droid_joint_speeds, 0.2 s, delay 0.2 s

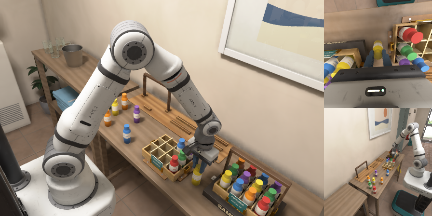R joints 30 26 117 0 36 -31, 459 -232 89, 1 0 -100, -1 100 0, 23. Torso joints 512. Base. Camera -86 -542 793, 58 57 -58, 73 -69 6

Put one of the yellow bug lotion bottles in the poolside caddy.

[-0.05, -0.39, -0.15, 0.00, 0.54, 0.05, 0.84, 0.000, 0.000, 0.000, 0.00]
